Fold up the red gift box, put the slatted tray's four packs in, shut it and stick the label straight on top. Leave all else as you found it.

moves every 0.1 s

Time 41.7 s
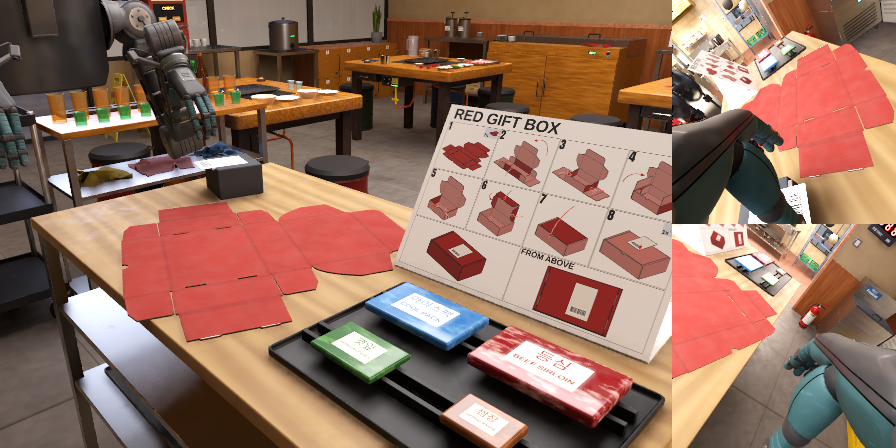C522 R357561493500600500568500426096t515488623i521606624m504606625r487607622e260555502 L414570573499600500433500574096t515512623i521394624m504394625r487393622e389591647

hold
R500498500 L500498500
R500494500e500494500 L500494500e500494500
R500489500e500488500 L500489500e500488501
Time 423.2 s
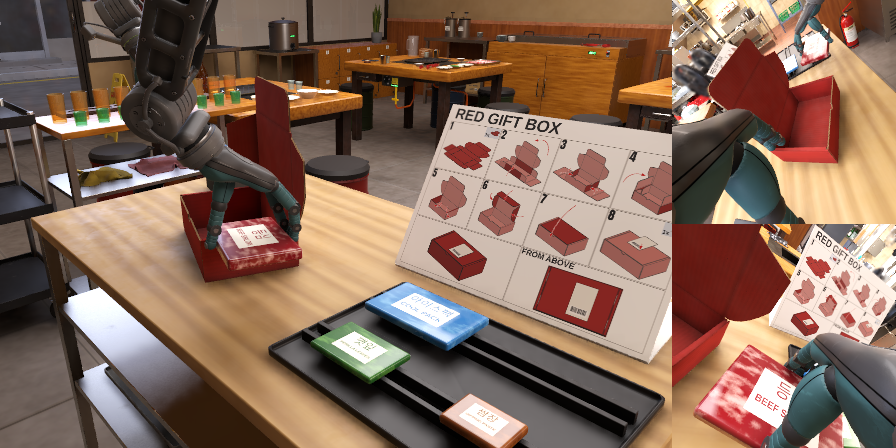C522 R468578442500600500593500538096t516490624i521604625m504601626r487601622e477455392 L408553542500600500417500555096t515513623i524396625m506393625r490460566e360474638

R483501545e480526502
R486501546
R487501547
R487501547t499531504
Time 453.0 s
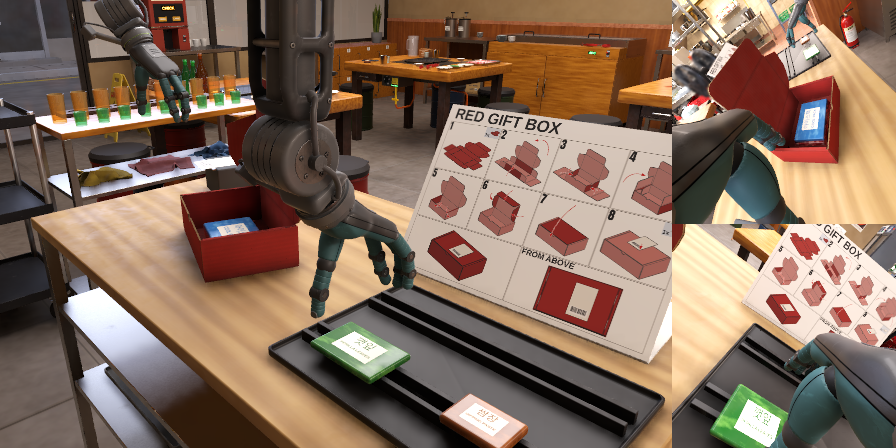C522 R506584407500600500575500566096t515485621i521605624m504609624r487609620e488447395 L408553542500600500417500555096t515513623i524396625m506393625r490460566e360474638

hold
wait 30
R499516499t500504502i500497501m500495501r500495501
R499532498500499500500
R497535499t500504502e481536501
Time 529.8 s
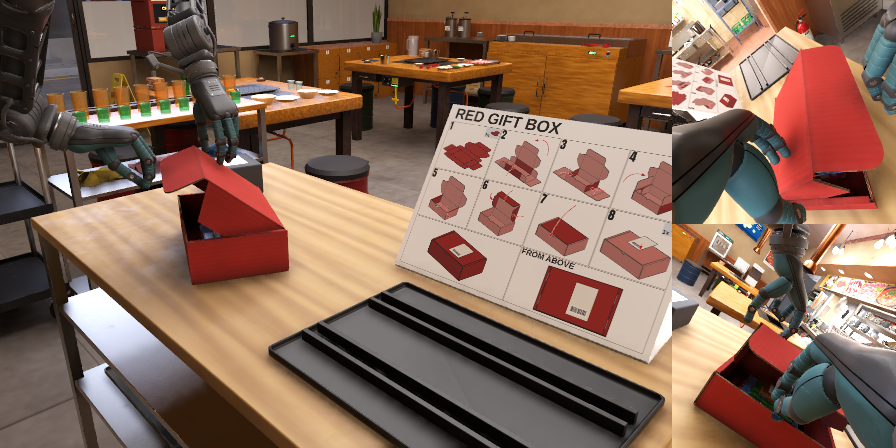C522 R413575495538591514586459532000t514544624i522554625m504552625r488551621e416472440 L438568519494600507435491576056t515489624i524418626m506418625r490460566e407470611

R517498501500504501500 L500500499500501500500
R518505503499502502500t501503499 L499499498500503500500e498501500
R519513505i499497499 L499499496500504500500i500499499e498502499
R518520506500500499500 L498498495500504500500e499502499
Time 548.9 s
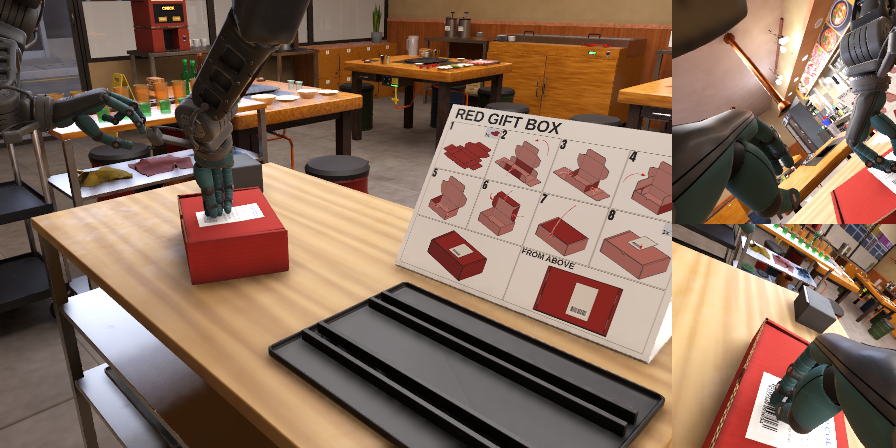C522 R445588493500600500486500599000t513541622i522549625m504549624r488551621e491482412 L404557510568568528434573483024t515473624i524434625m506434625r490460566e325508573

R527502508 L500500500
R526503508
R527503507m500502501
R526503506
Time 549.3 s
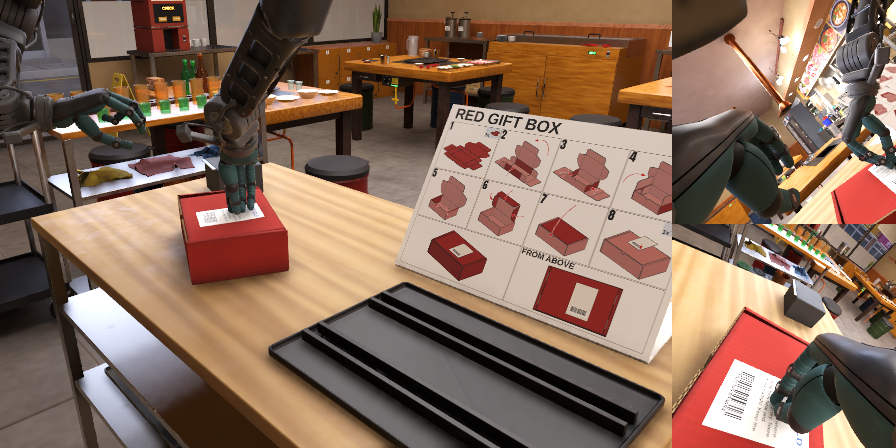C522 R454587497499600500486500599000t513540622i522549625m504548624r488551621e496480414 L404557510568568528434573483024t515473624i524434625m506434625r490460566e325508573

R519503504i500501500
hold
Rt500502500i500500501
hold
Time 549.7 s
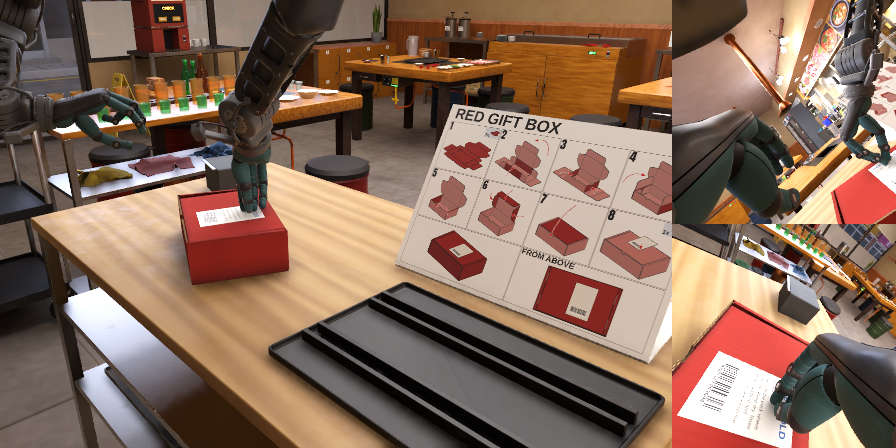C522 R459587498500600500486500599000t513540622i522549625m504548624r488551621e498479415 L404557510568568528434573483024t515473624i524434625m506434625r490460566e325508573

R503501499
R502487497t500495501i501507502m500507502r499506501
R501472492t500484502i501518503m499516502r500512501
R501468479t500477501i500522501m500525500r500522501
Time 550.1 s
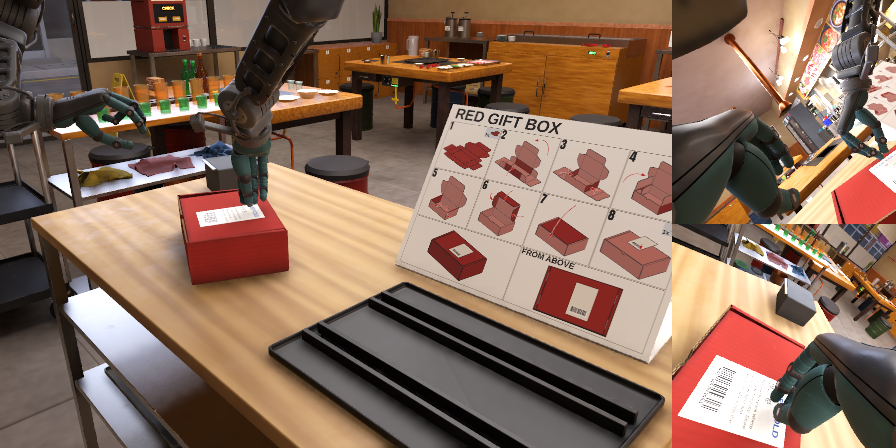C522 R459581496500600500486500599006t513535624i523556627m504556626r487557622e501474414 L404557510568568528434573483024t515473624i524434625m506434625r490460566e325508573

R502473465t501481500i499519500m500520500r501516500
R503478457i498513498m501512499
R503480456t501496500r500507499
R503481456
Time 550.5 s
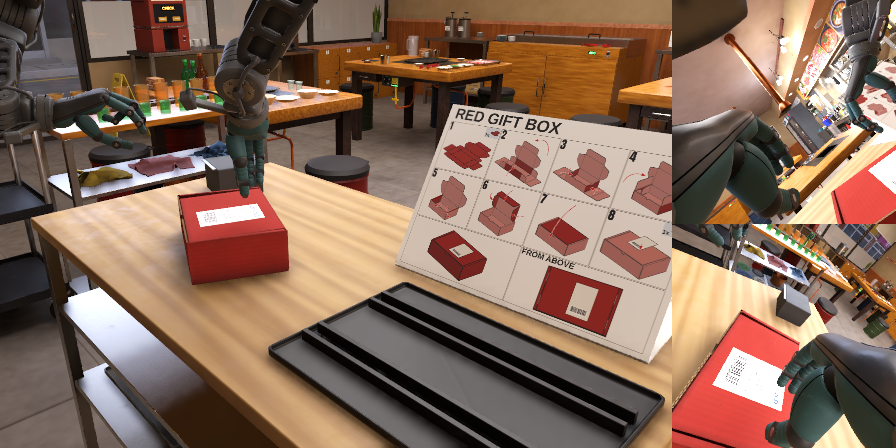C522 R460571480500600500486500599045t514517624i521576626m504576625r488574622e508456412 L404557510568568528434573483024t515473624i524434625m506434625r490460566e325508573

R503481456t501500501i500501500
R503481455r500501500
R503482459501500500500
R502488474
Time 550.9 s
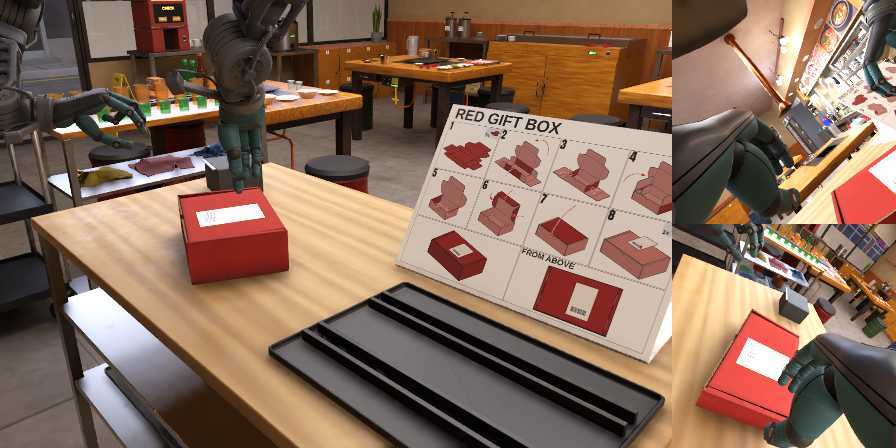C522 R461563461500600500486500599045t515516625i521577626m504577625r487578621e515441418 L404557510568568528434573483024t515473624i524434625m506434625r490460566e325508573

Re506496506
R500500499
hold
hold
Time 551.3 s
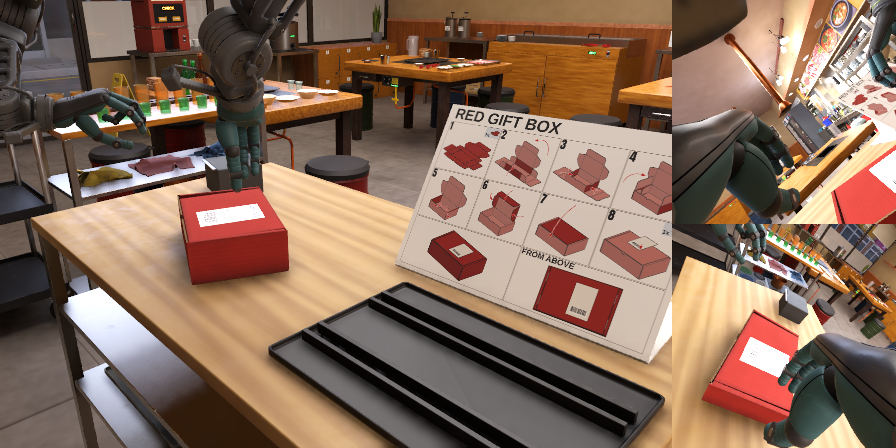C522 R462562459500600500486500599045t515517625i521577626m504577625r488578621e516440420 L404557510568568528434573483024t515473624i524434625m506434625r490460566e325508573

hold
hold
hold
hold
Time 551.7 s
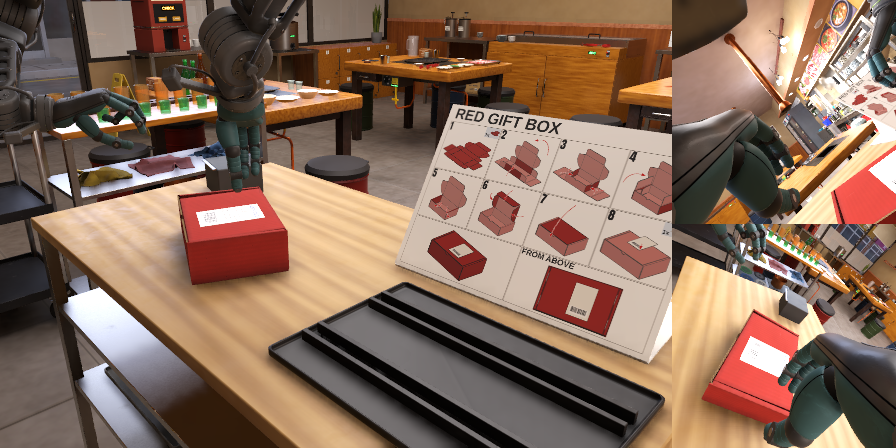C522 R462562459500600500486500599045t515517625i521577626m504577625r488578621e516440420 L404557510568568528434573483024t515473624i524434625m506434625r490460566e325508573

hold
hold
hold
hold
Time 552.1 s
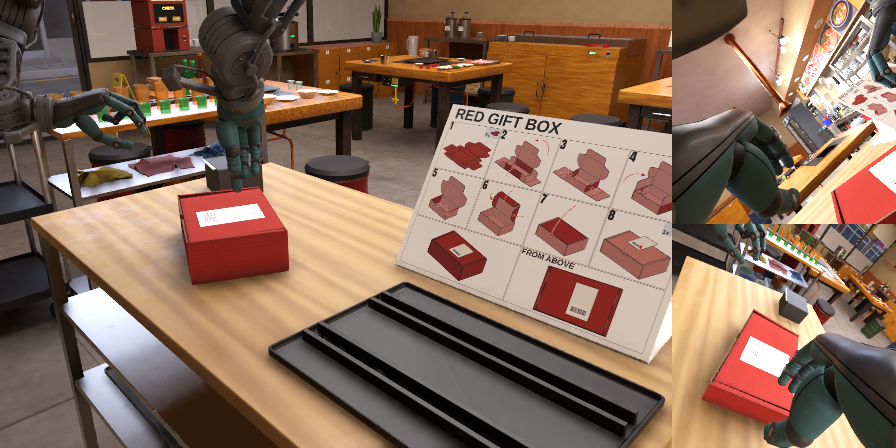C522 R462562459500600500486500599045t515517625i521577626m504577625r488578621e516440420 L404557510568568528434573483024t515473624i524434625m506434625r490460566e325508573

done
